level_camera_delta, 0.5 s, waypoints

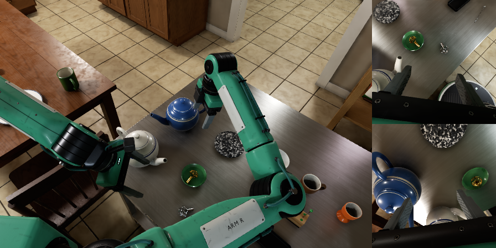R 63 651 543, -20 98 -6, 31 0 -95, 84. L -111 621 296, 55 83 4, -10 11 -99, 83. Camera 811, 1 79 61, 100 -2 0

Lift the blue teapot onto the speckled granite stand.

R520499579500500500503 L546557462490469489494
